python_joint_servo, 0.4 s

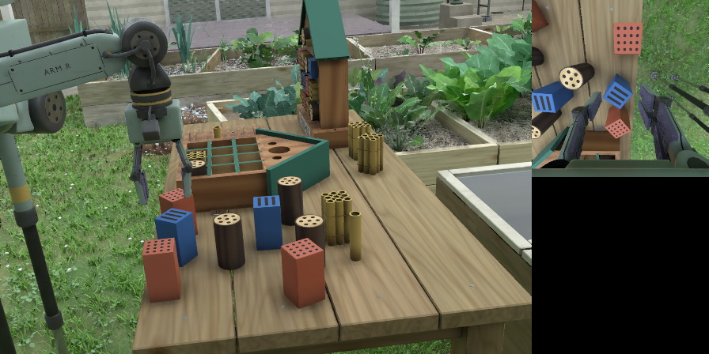R joints 105 103 -74 113 108 -99 -80, 522 -310 148, 0 1 -100, -100 -2 0, 60. Torso joints 619. Base. Camera 638 -1190 505, 6 93 -37, 99 -9 -7
arm.servo_j([1.832, 1.789, -1.293, 1.967, 1.893, -1.735, -1.394])
arm.gripper.move(0.060)
torso.move(0.619)
base.move(0.000, 0.000, 0.000)

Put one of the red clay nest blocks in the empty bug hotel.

arm.servo_j([1.857, 1.760, -1.330, 1.791, 1.814, -1.760, -1.612])
